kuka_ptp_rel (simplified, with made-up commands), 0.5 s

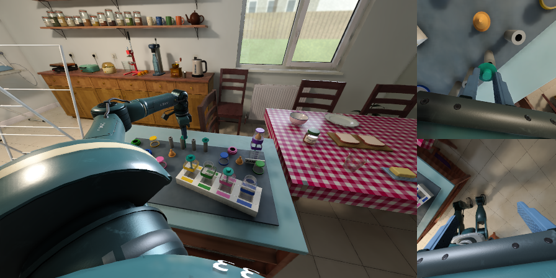R joints -17 142 43 86 -41 104 -150, 393 -276 476, 0 0 -100, 0 -100 0, 110. L joints 71 75 -74 63 -93 85 -35, 432 608 101, 0 0 -100, 38 92 0, 26. Torso joints 388. Base. Head 46 36. Camera 90 63 531, 56 58 -59, 72 -69 0

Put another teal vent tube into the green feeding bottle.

R: PTP_REL {A1 0.07, A2 -0.09, A3 -0.01, A4 0.07, A5 -0.02, A6 0.01, A7 0.01}
L: PTP_REL {A1 1.54, A2 0.54, A3 0.74, A4 0.69, A5 -0.52, A6 2.22, A7 0.15}
L: GRIP(14.0)
